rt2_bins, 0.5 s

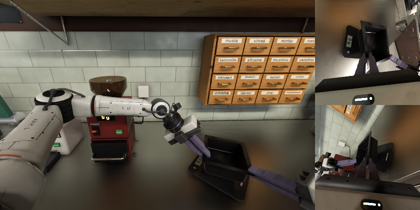R 587 54 137, 36 86 -35, 18 -44 -88, 9. L 562 213 132, 45 -51 -73, 28 -70 66, 12. Camera 138 64 506, 67 63 -38, 69 -73 0

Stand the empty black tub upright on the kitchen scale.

0 136 123 93 128 128 128 255 136 123 92 129 128 126 254
